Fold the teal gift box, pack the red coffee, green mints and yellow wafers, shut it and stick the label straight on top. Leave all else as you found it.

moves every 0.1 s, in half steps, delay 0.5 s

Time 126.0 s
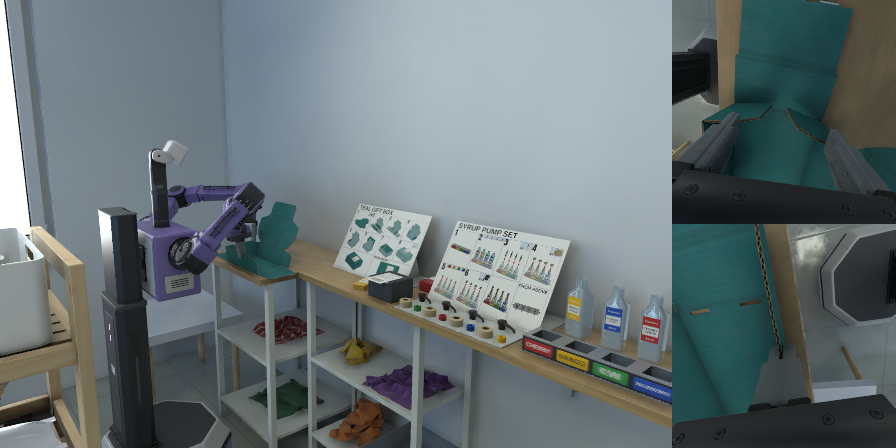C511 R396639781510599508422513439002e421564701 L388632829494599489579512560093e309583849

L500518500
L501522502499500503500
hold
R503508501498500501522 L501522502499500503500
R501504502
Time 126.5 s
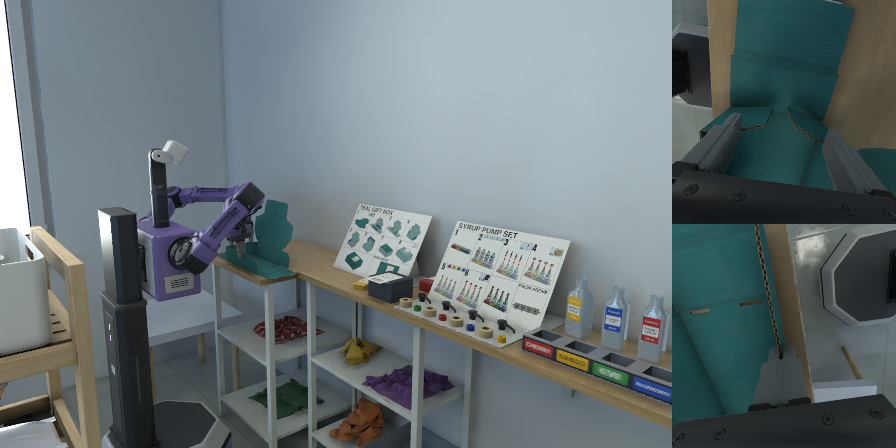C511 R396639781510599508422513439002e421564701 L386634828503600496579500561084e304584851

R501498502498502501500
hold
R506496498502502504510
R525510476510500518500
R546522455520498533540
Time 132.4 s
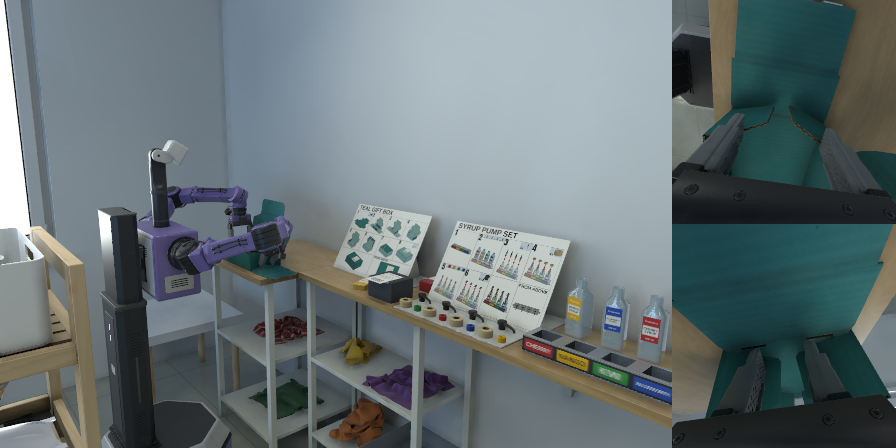C511 R421647783464582545423500437044e439593675 L386634828503600496579500561083e304584851

hold
hold
hold
hold
hold
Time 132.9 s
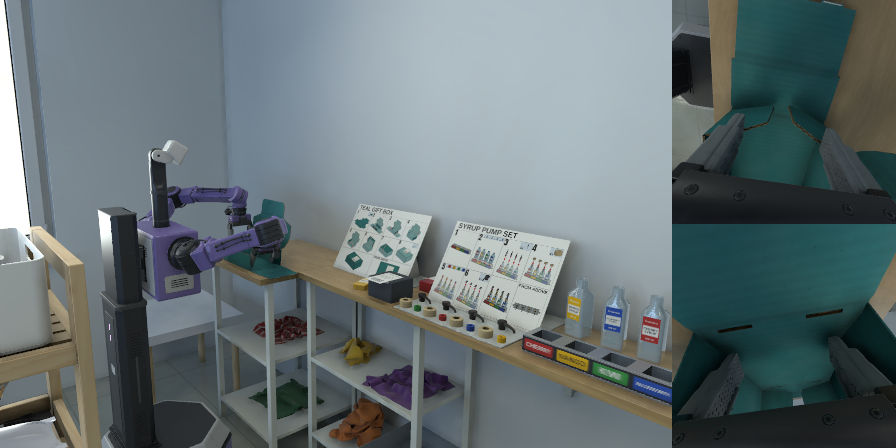C511 R414648791464582544422500437094e440592684 L386634828503600495579500561083e304584851

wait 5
R504502500500500500490
R521502482500500500490
R539502459500500500490
R560500436497500499490
R570500425494502496460
R575500420486512493460
R571500422477524492460e483500444
R560500436471544497466e483490459
R547500452470560500500e484482472
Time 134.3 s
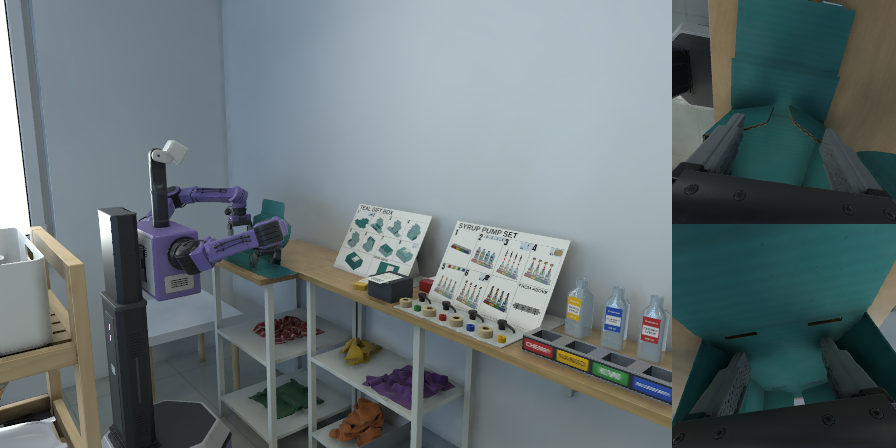C511 R417648788464582545422500437078e439592680 L386634828503600495579500561083e304584851

R538500462470572502500e484474483
R535500465470574502500
R535502464468576502500
R535500464468574502500
R534500462471574504500
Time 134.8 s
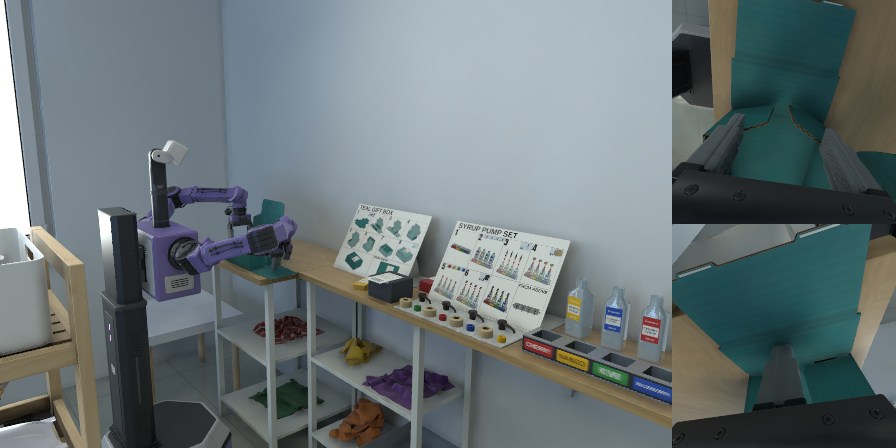C511 R432648771473588540414497449000e436594666 L386634828503600495579500561083e304584851

R532500463471574504500e484462509
R531500461471576504500e485462515
R531500461470576502500e483458522
R529498462470574502500e483456527
R528498464473570503500
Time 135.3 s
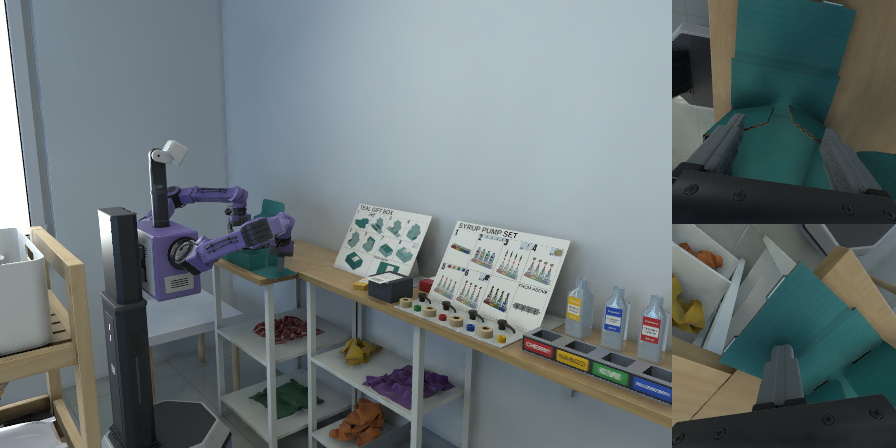C511 R441648761493596527401489512000e432585664 L386634828503600495579500561083e304584851

R520500474481548501500
hold
hold
hold
R496522500498502501500
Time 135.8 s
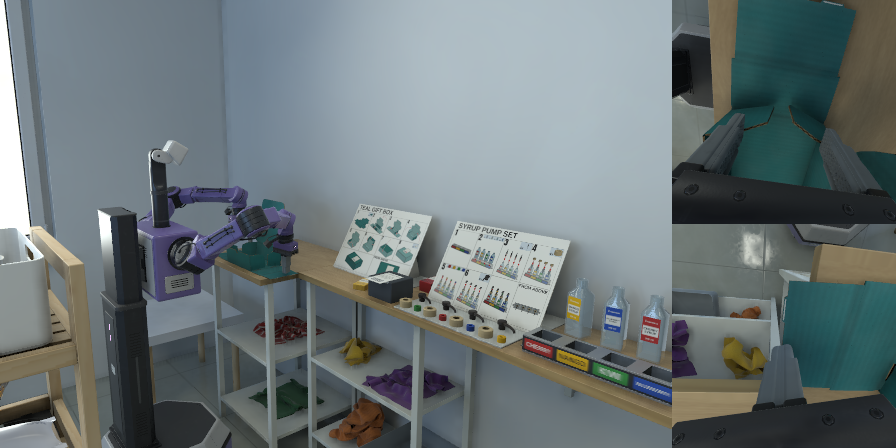C511 R447647752500600509422495562000e429578667 L386634828503600495579500561083e304584851

R490538496499504503500
R487536499
R490518507500502500500
R491506515
R492502517
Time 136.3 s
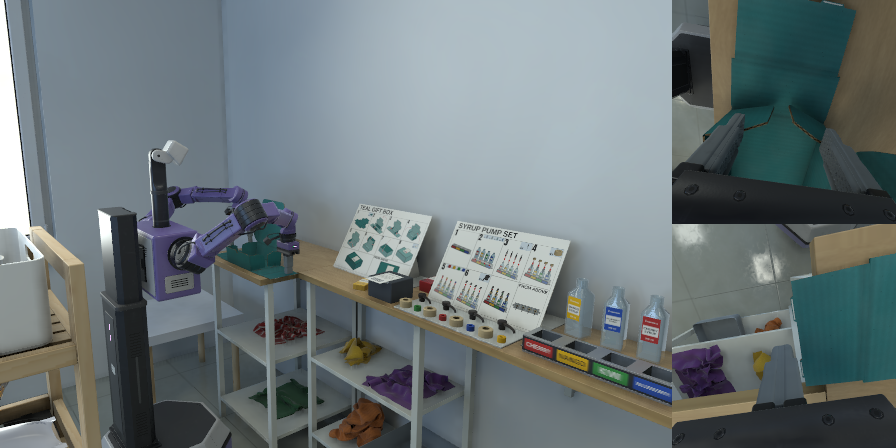C511 R449647749501600500437500578000e427574670 L386634828503600495579500561083e304584851

hold
R497498508
R497482508504500505500
R497464508510500509500
R496458510532500524500e506544437
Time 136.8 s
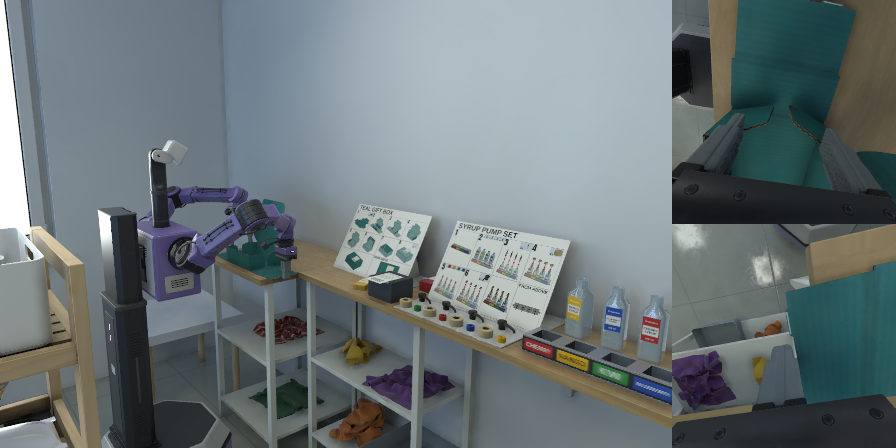C511 R446652749500600500439500579000e428574672 L386634828503600495579500561083e304584851

R495462513551500539500
R493470514565500551500
R492476517568500552500
R488478523562500548500
R482480529552500541500
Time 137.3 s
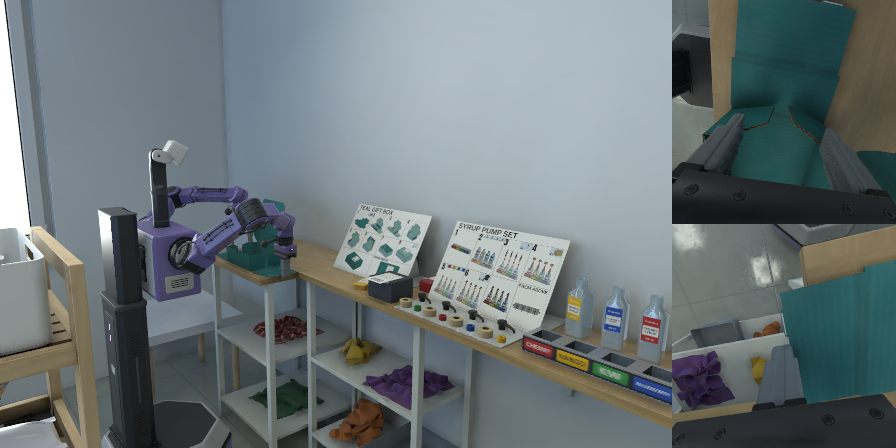C511 R445649750499600501439498579000e427573670 L386634828503600496579500561083e304584851

R479474533543500534500
R479466533536500528510
R479464533529500522500
R478466535526500520540
R476480536520500516500 L503520501
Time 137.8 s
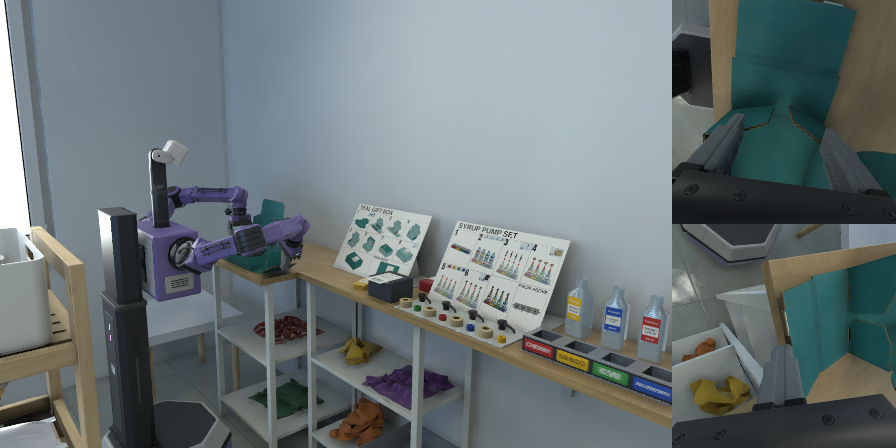C511 R443642752466583544448445566000e429593652 L386634828503600496579500561083e303584851

R476492536516500513531
R474504537510500509500
R475510539507500506521
R473514540501500502500
R472514542497500499500
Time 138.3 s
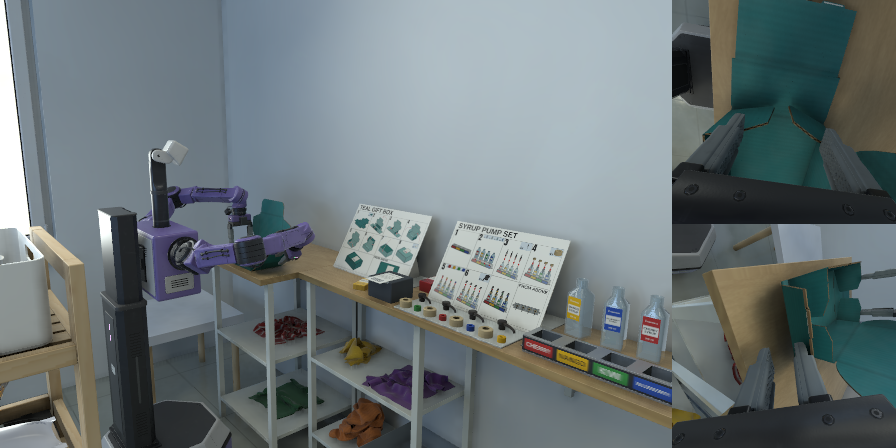C511 R438635759450559564463419546039e429599649 L386634828503600496579500561083e303584851

R470510543491500493500e511476532
R470504543486500488492
R470500541481500486500
R471498540480500484481
R473496540478500483500
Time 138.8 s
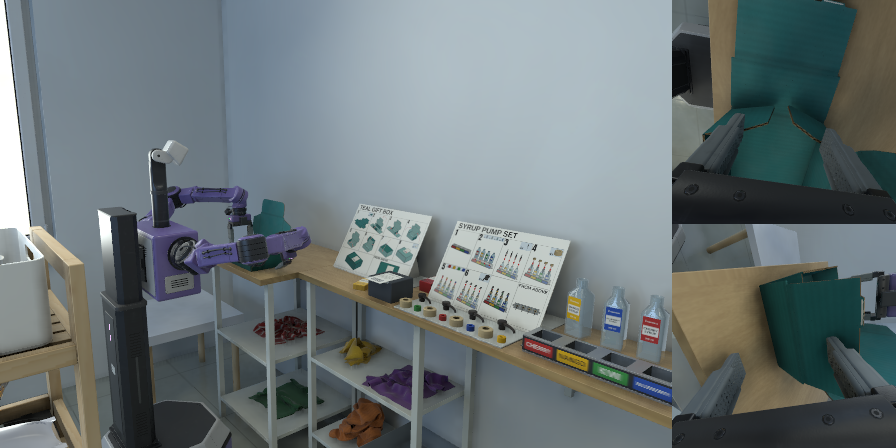C511 R431635768447551568469414540090e432597654 L386634827503600496579500561083e304584851

R477498538478500483492
R478494535480500484500 L503522501
R479492533483500485500 L502524504499500503493
R484496524487500490500 L502526504
L502524504500500500493
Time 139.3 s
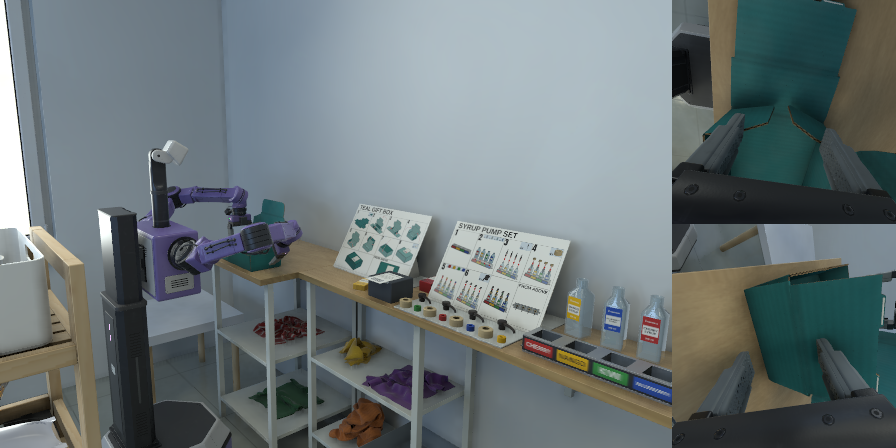C511 R424635777452563561461422550069e433587664 L386634828503600496579500561083e304584851

R500502506
hold
hold
hold
R500506506497500499504
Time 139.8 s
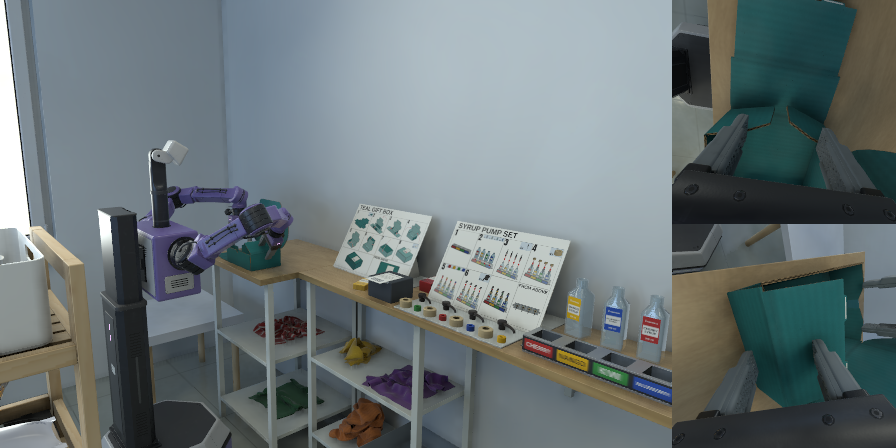C511 R419633783460575552453434559061e430577673 L386635828504600496579500561067e303585851

R496522510487502490500
R489540515474502479500
R489548515465506465500
R497546512464508457496
R508540509469510448500e424420578
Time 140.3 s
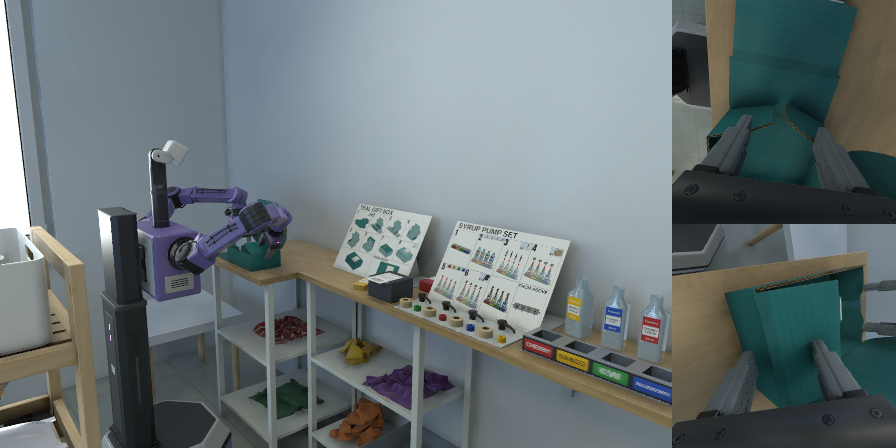C511 R419633783460575552453434559061e430577673 L387635827505600496579499561068e303585851

R515534509475512441495e409424578
R518526507482510438500
R519520505489508437492
R524512501495506441500
R528506499501504445490 L501516502
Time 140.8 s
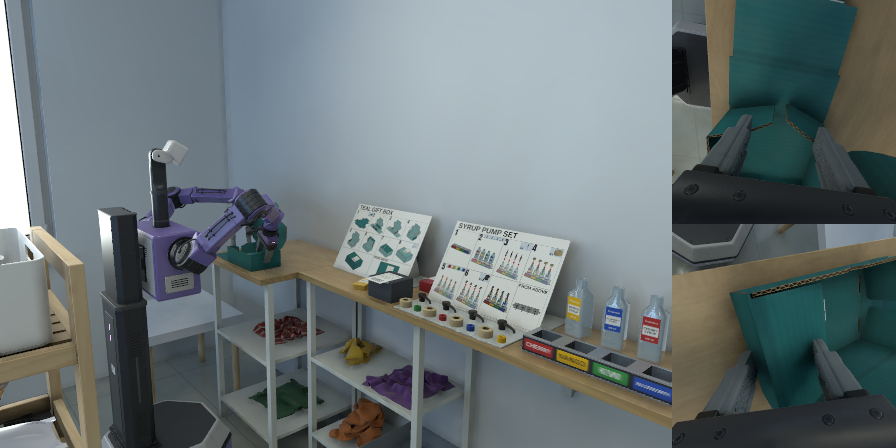C511 R418640785476590538445456571061e424565685 L387635827505600496579499561068e303585851

R529504496507502454486e399472534 L505488496
R524502496508500462484e421482525 L506462493496500502490
R517502493506498478500e459492511 L485468517485500491500
R512506488501500487490e483496507 L460498543472500479496
R506506493497500493490e496500506 L452536551461500469500
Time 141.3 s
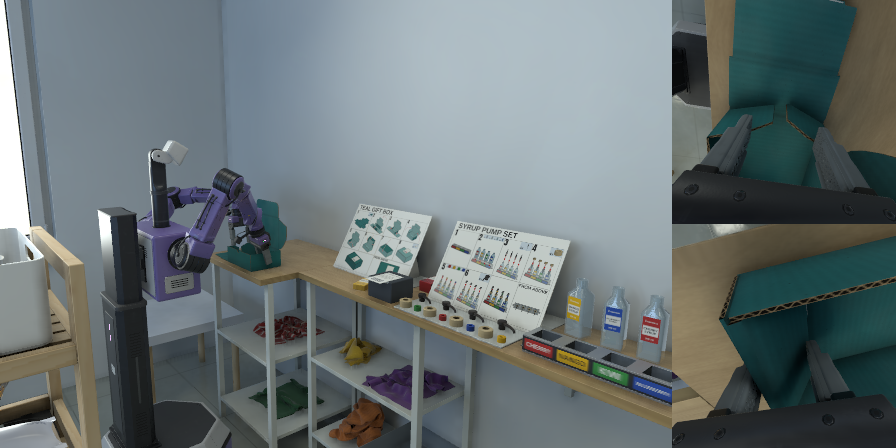C511 R421645786523594526439493579048e400550701 L387635828505600496579499561068e303585851

R502508499494500496490 L464560539455500465500
R501508502494500496490 L487574516452502464500
R501508502e504502509 L502576499453500466500
L507554495468500476500
R499508503497500499495
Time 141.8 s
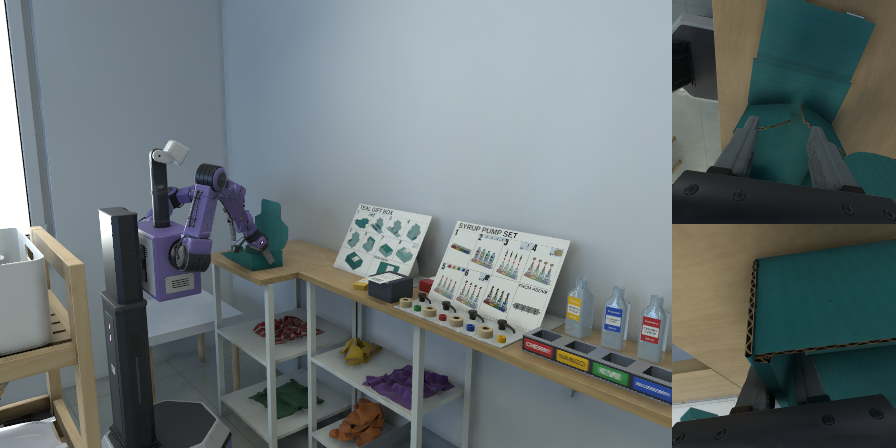C511 R426645784544584532439502579019e386546704 L383632831512598485579500561054e291591855

R499514503 L502506499496500495500
R500522500e503504518
R500528500e509506520
R500536500e508508523
Re501508523
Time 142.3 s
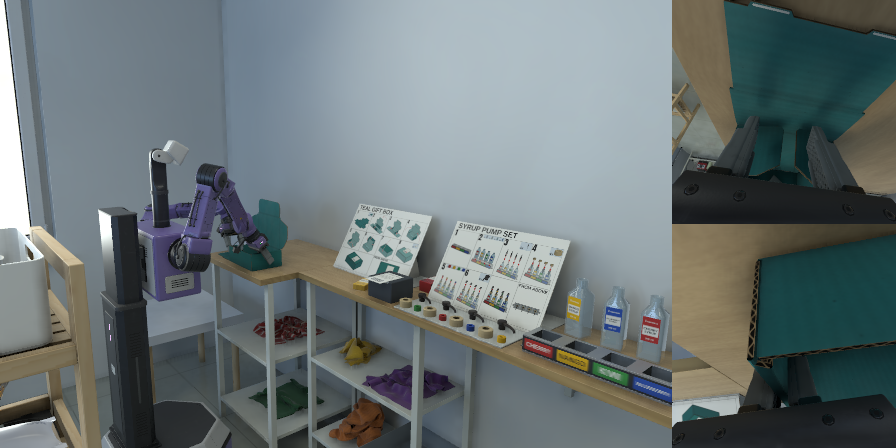C511 R426645785545584531439504579013e387546704 L380646834534583456579500561054e278605856

R500534500495500498510
R504534498e499506522
R509522501e504504516
hold
hold
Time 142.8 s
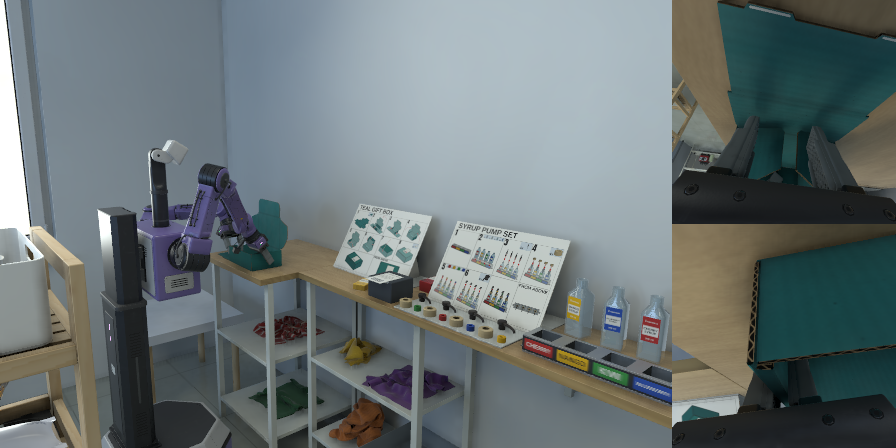C511 R426645785545583531439503579014e390546704 L380646834535582455579499561054e277606856

R506518500501500497491
R507516501503500497495
hold
Re494502511 L504502500
hold
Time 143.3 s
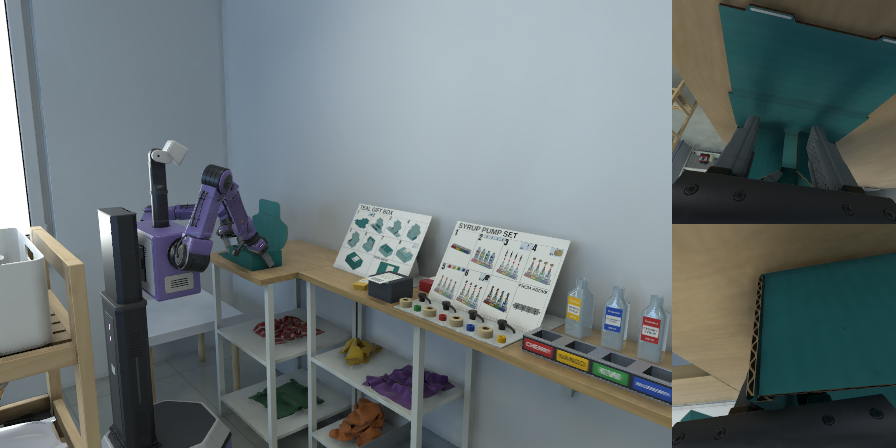C511 R425648784545585529439505579024e393548705 L380646834535582455579499561054e277606856

hold
R507516501502500495500
hold
hold
hold
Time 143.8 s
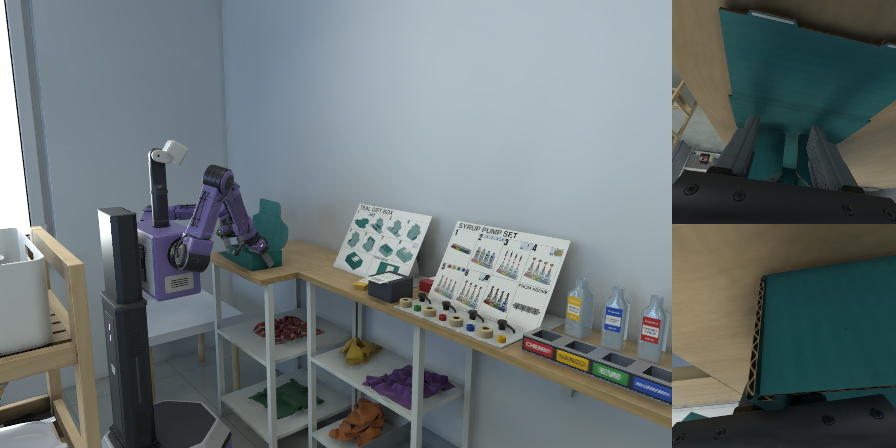C511 R425649784544585529439505579019e394548704 L380646834535582455579499561054e277606856

hold
hold
hold
L506502500
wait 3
L529506488501502502495
L552510474501504502500
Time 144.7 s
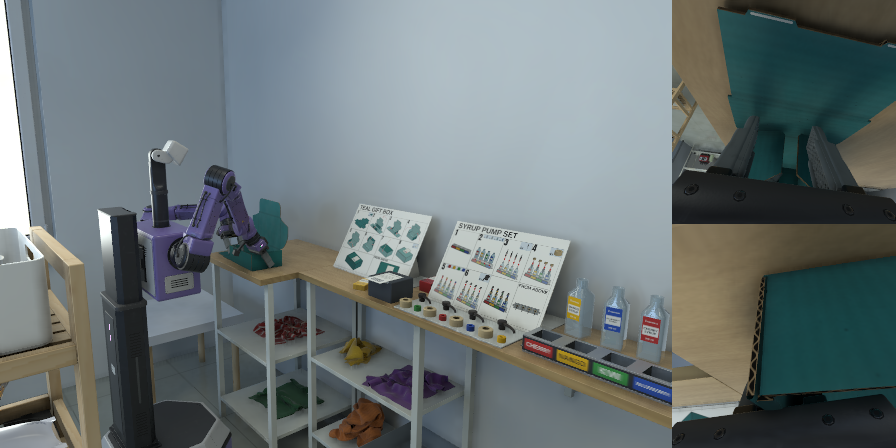C511 R425649784544585529439505579019e395548704 L380646834535582455579499561054e277606856

L560512462
L550510459500502500490e548498506
L541508454
L540506451497500499516
L542506445
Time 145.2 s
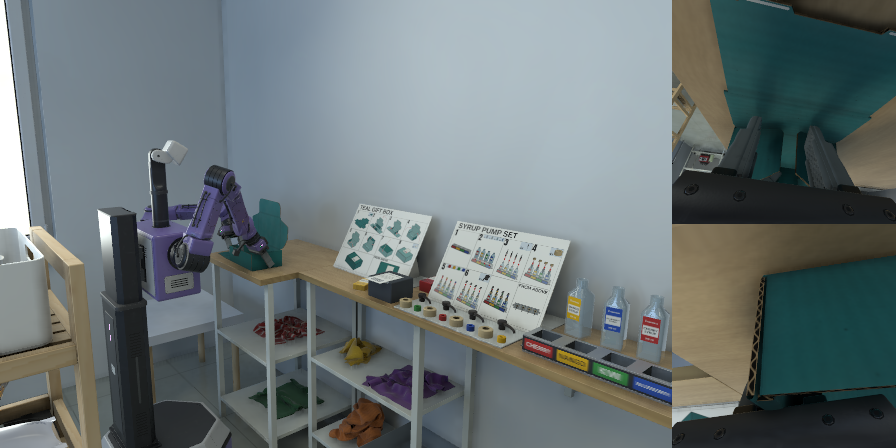C511 R425649784544585529439505579019e395548704 L383647832535582454580499560049e279606856

L539504449500500500539
L528502464
hold
hold
hold
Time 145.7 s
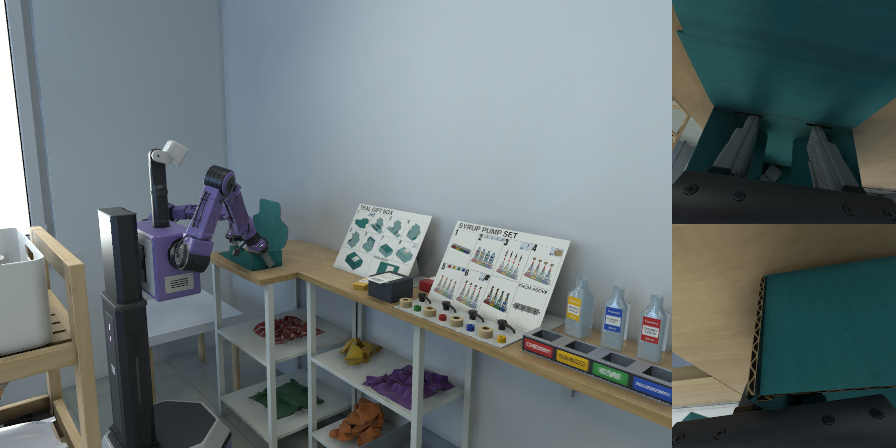C511 R425649784544585529439505579019e395548704 L394649821534582454581500559055e293604858

hold
hold
hold
hold
hold
hold
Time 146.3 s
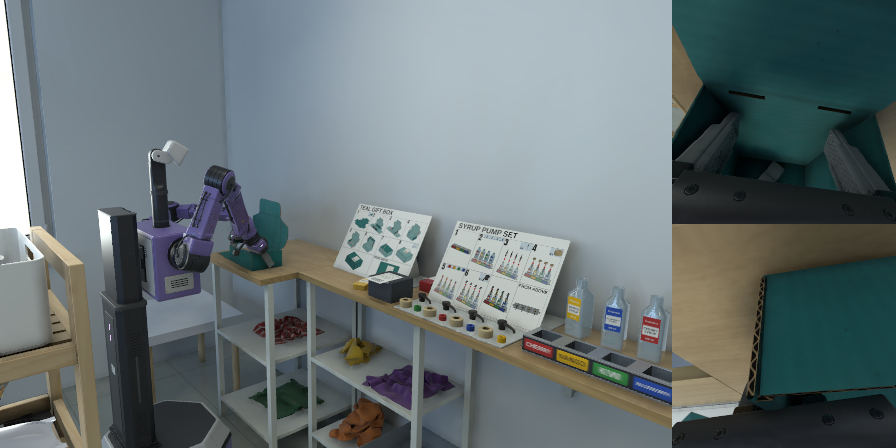C511 R425649784544585529439505579019e395548704 L397649816534582454581500559093e296602858

hold
L502502504500500500490
L489502524500500500490
L473502548
L455502573501500502490
L446500588504498505490e441516499
L441500592510488513460
L444498589513476521460
L455500573512456528460
L466500558508440529467
L474500546506428530500
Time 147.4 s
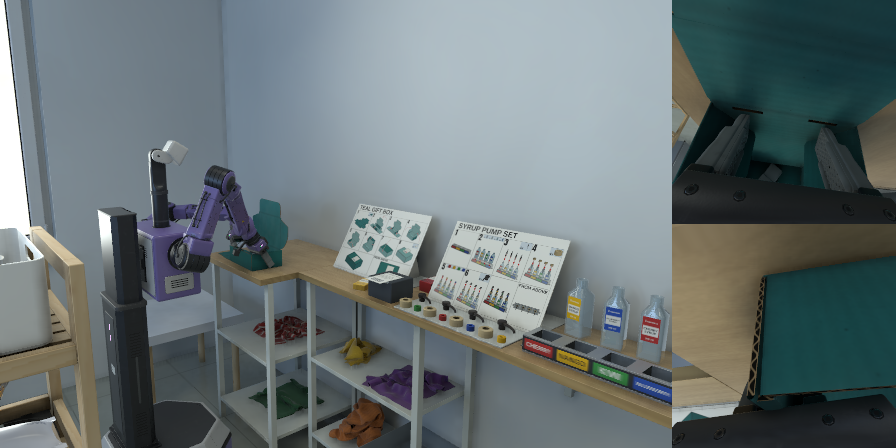C511 R425649784544585529439505579019e395548704 L392649823534582454581499559073e291604858

L475500543506426530500
L475500543506426530500e494488496
L475500543505426528500
L474500541504424529500
L473500540504424529500
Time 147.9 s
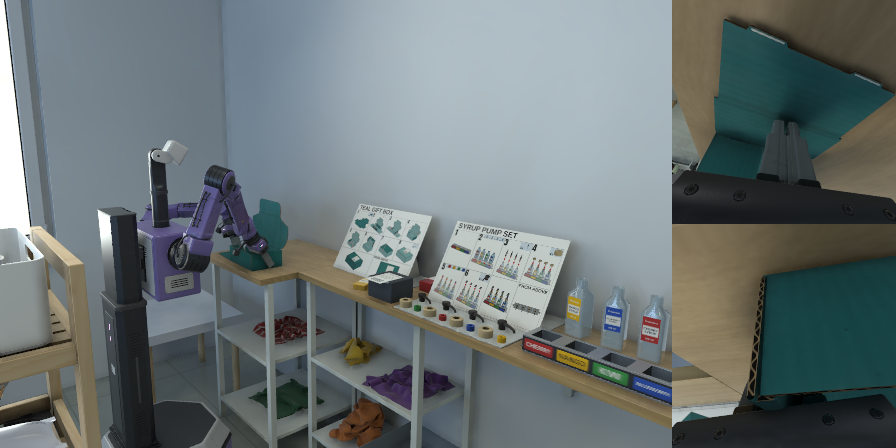C511 R425649784544585529439505579019e395548704 L380648841531589468564506577000e280603856

L473500538504426529500
L471500538505426528500
L471498538506426530500
L472498536505430528500e518476497
L482498525502452521500
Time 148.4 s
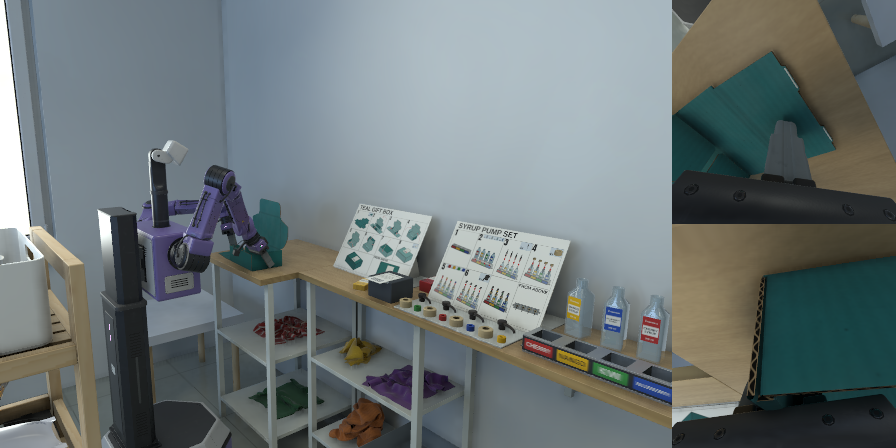C511 R425649784544585529439505579019e395548704 L373648851523597488508511599000e278600855

hold
hold
L503502501500498500500
hold
hold
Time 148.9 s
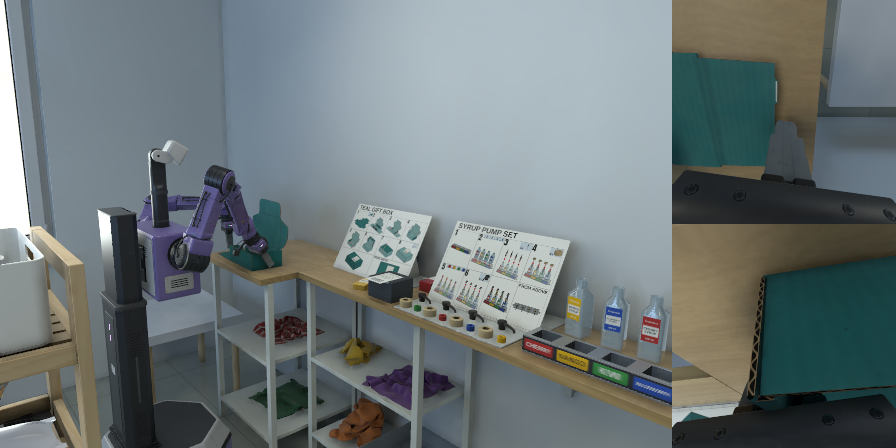C511 R425649784544585529439505579019e395548704 L366647859504600500450503586000e280594854

L507522497
L511538495500502500500
L511536491
L513518490
L514506487
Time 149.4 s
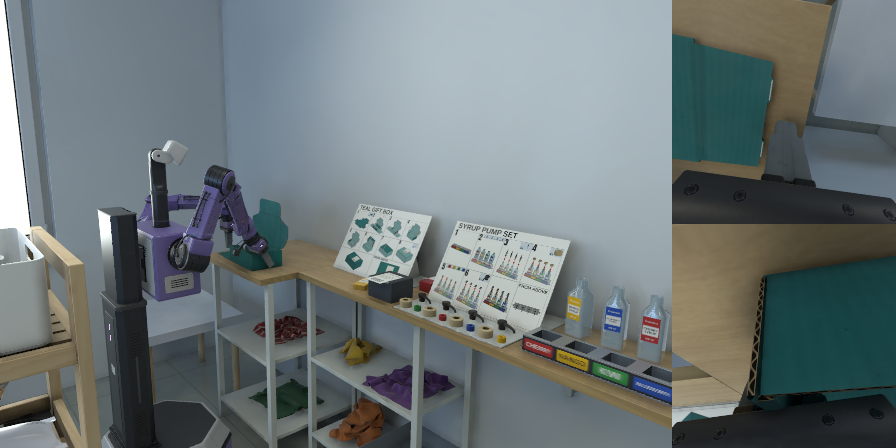C511 R425649784544585529439505579019e395548704 L365647861500600500441500581000e281593854

L513504486
L511504491
L507502497
L507486495497500497500
L508468494490500491500
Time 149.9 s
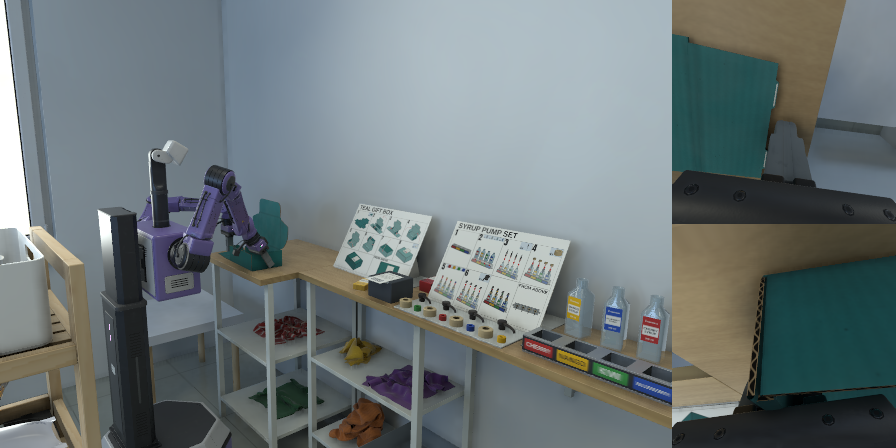C511 R425649784544585529439505579019e395548704 L366652859500600500441500581000e283593854

L509458492469500478500
L511462491447500462500
L511470489434500452500
L512474488431500451500
L518476481438500457500
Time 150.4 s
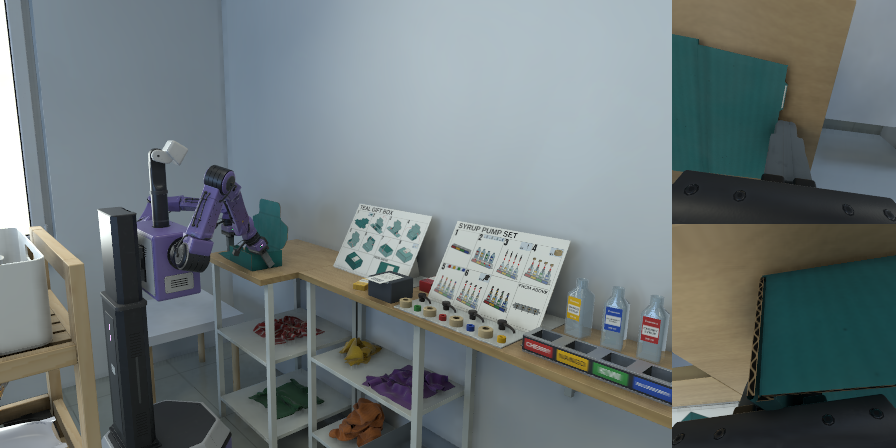C511 R425649784544585529439505579019e395548704 L367651858500600500441500581000e284593854

L522478475447500462500
L527474471456500469500
L527466471465500474510
L526464469469500478500
L527466467475500482530
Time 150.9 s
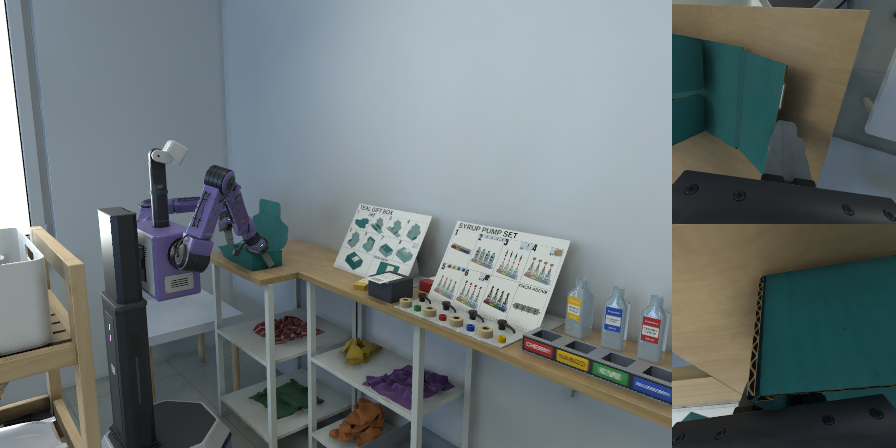C511 R425649784544585529439505579019e395548704 L369643856530586459449551570000e272602854

L527480467479500487500e503512503
L529492466485500489531
L528504464488500492500
L530510463493500494521
L529514462497500499500
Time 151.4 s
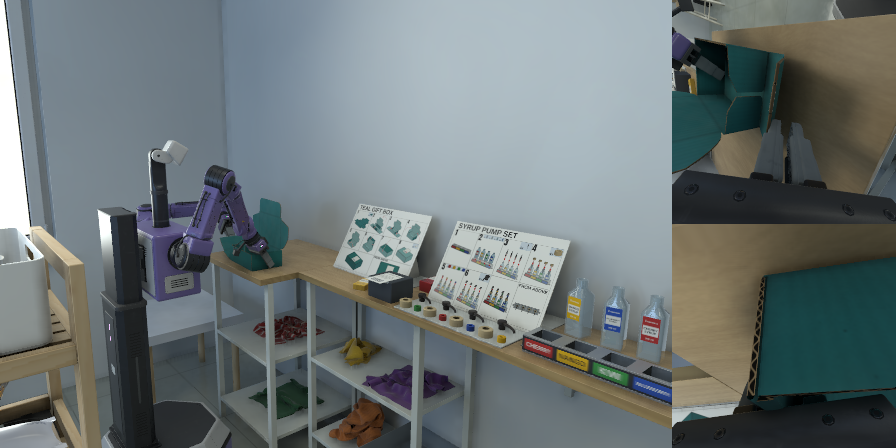C511 R425649784544585529439505579019e395548704 L374636849547561436464580549025e270605854

L531514461503500503500
L533510460509500507500
L533504460514500512492
L533498460519500514500
L533496460521500515481
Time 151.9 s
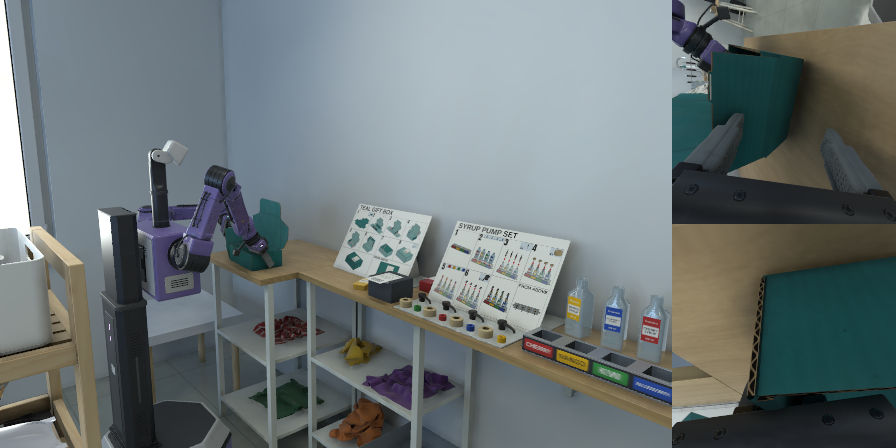C511 R425649784544585529439505579019e395548704 L380634841551550430471586541090e272607855

L532496463521500515500
L529498466522500517492
L527496467520500516500
L526492469519502514500
L519494479513502510500
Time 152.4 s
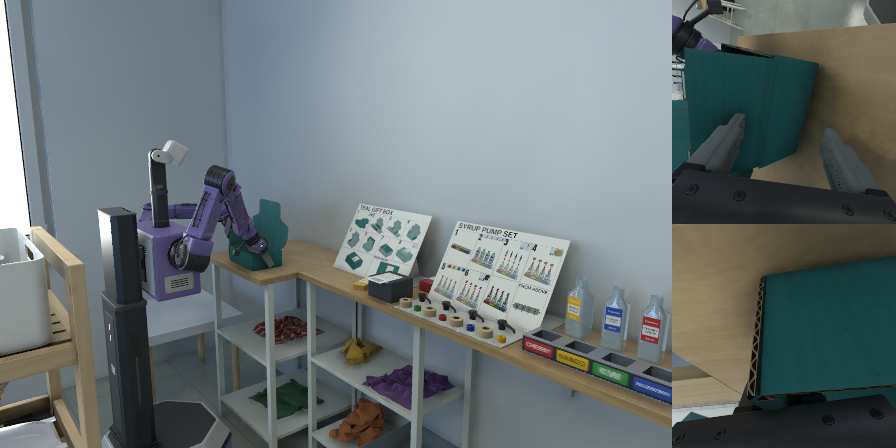C511 R425649784544585529439505579019e395548704 L386635831547560435465580548070e278601856

L511498491
hold
hold
hold
L510522493514500512504e522492500
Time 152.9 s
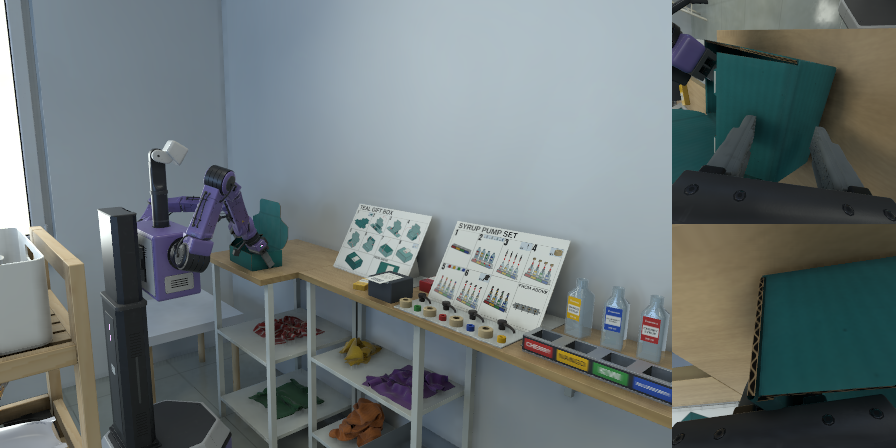C511 R425649784544585529439505579019e395548704 L391634825540573445457568559061e285594855

L515540489528498521500e543472493
L516550491544496523500
L514546498552492519496
L513538505560490514500
L513534510564488508495
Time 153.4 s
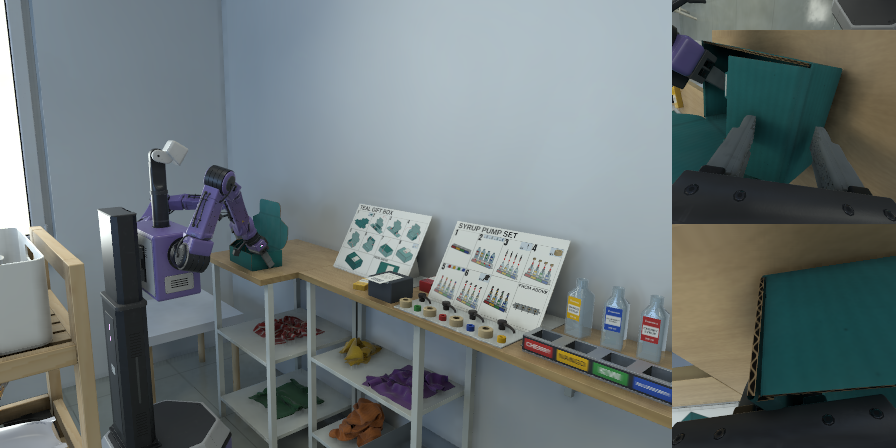C511 R425649784544585529439505579019e395548704 L392633824539575447456566561061e287592855

L513526514565490499500e534440462
L510520518562492493492
L509512522555496487500
R508512503503500497511 L506506526552498484486
R511496506503504497500 L505504526542498482500
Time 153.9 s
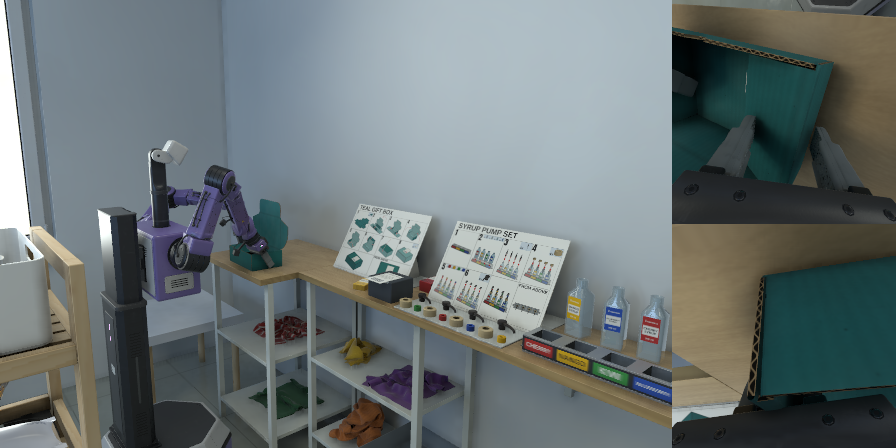C511 R425649784544585529439505579019e395548704 L394642822528593476446536576061e297582851

R515470509504506494500e495496489 L504502524533500481490e496482484
R501428502e519498448 L500502520521500487488e492496497
R477388488503502497500e545506407 L495504515511500495490e494500502
R468372470501500502500e560516390 L495506509506500500490
R472382453498500505500e566530394 L497506503506500504490
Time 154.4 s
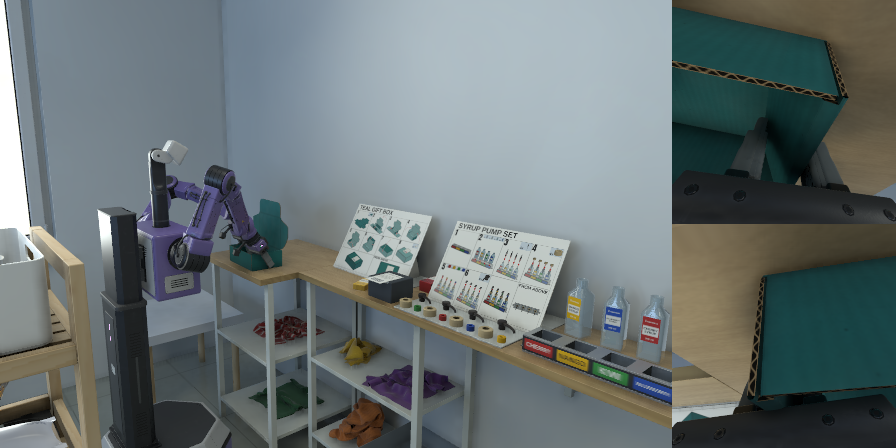C511 R425649784544585528439505579024e395548704 L396646826534591522442502581035e303570842

R491424421491498515500e586558390 L501508502504500505490
R508468390485498526500e602590383 L504508498
R523500364480498535500e606620375 L503506497503500503500
R529512353479498537500e589640377 L503508497
R530516350476498536500e563642387 L502514499503500503495
